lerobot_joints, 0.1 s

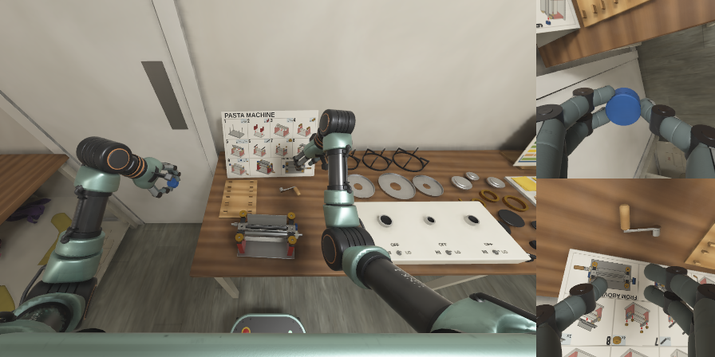R joints 38 -9 89 2 -110 -105, 631 -142 177, 29 17 -94, -35 93 6, 34, tips 0 -26 145, 12 25 146, -12 25 146. L joints 18 35 118 43 -104 2, 526 328 191, 41 -10 -91, -86 28 -42, 21, tips 0 19 144, 12 -18 146, -12 -20 146. Torso joints 772. Base. Head 0 49. Camera 133 -1 671, 65 0 -76, 0 -100 0
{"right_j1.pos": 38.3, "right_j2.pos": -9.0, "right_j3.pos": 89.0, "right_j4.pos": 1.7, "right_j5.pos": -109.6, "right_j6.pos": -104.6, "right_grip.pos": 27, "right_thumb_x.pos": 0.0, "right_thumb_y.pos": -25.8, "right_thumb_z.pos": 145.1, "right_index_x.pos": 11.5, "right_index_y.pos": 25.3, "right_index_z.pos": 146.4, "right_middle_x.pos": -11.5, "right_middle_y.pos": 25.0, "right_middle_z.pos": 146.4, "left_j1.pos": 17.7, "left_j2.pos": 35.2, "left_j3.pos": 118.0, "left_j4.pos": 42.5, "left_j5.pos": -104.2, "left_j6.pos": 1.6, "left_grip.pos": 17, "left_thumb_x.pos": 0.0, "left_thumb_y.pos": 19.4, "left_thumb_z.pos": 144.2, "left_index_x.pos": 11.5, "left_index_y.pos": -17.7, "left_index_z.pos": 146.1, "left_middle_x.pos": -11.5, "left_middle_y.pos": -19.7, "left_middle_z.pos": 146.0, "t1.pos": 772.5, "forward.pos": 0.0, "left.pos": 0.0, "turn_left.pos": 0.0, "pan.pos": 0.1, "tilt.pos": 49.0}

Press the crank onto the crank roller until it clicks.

{"right_j1.pos": 38.3, "right_j2.pos": -8.9, "right_j3.pos": 89.0, "right_j4.pos": 1.8, "right_j5.pos": -109.6, "right_j6.pos": -104.6, "right_grip.pos": 27, "right_thumb_x.pos": 0.0, "right_thumb_y.pos": -25.9, "right_thumb_z.pos": 145.1, "right_index_x.pos": 11.5, "right_index_y.pos": 25.4, "right_index_z.pos": 146.3, "right_middle_x.pos": -11.5, "right_middle_y.pos": 25.1, "right_middle_z.pos": 146.3, "left_j1.pos": 17.7, "left_j2.pos": 35.1, "left_j3.pos": 118.0, "left_j4.pos": 42.3, "left_j5.pos": -104.4, "left_j6.pos": 1.5, "left_grip.pos": 5, "left_thumb_x.pos": 0.0, "left_thumb_y.pos": -14.8, "left_thumb_z.pos": 125.2, "left_index_x.pos": 11.5, "left_index_y.pos": 11.1, "left_index_z.pos": 132.1, "left_middle_x.pos": -11.5, "left_middle_y.pos": 11.2, "left_middle_z.pos": 130.2, "t1.pos": 772.5, "forward.pos": 0.0, "left.pos": 0.1, "turn_left.pos": 0.0, "pan.pos": 0.1, "tilt.pos": 49.0}
